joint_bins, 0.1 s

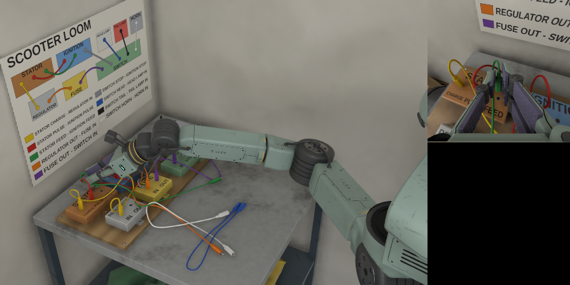R joints 41 87 -79 83 -106 46 14, 985 100 85, 70 42 -57, 51 -86 0, 10. Torso joints 579. Base. Camera 67 708 892, 53 -64 -56, -77 -64 -1

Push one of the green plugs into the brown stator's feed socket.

128 128 128 128 128 128 128 1 128 128 128 128
